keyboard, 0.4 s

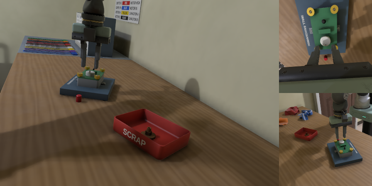R -140 157 695, 0 100 0, 100 0 -1, 30. Camera 256, 5 32 95, 99 -14 0

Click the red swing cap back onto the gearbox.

> a6 f13 s69
